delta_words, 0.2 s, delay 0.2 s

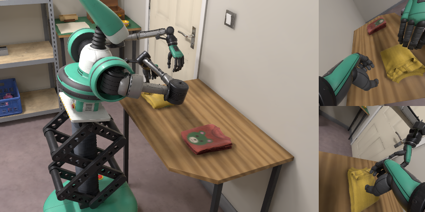R -9 898 1804, 16 98 8, 19 -11 97, 39, tips 15 20 125, 21 74 125, 4 74 126, -13 74 122, -28 76 109. L 124 881 1942, -13 99 -5, -58 -3 82, 38, tips 15 -20 124, 21 -73 125, 4 -73 125, -12 -74 122, -27 -76 109. Base. Camera 1799, 3 51 86, 100 -5 0

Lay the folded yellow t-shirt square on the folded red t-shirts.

R right 0 open 1t500500500i500501500m500500500r500501500l500500500 L right 0 open 1t500500500i500500500m500499500l500501500 B480535448
